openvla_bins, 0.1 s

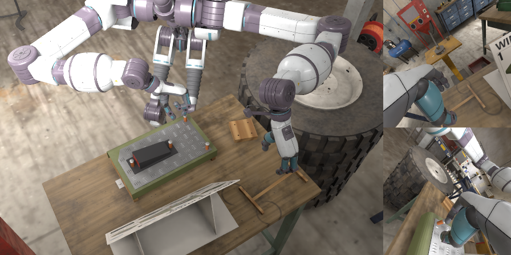R -48 -55 1464, 19 80 56, 95 -30 11, 12, tips 21 33 153, 24 76 154, 9 54 93. L 273 101 1249, -9 49 87, -52 -77 37, 68, tips 22 -13 153, 33 -102 155, 9 -102 154. Base. Camera 1255, 0 -61 -79

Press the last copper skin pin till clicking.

127 129 130 128 128 128 27 128 128 128 127 132 129 128 128 128 128 128 128 128 128 128 147 128 128 128 128 128 128 128 128 128 128 128 128
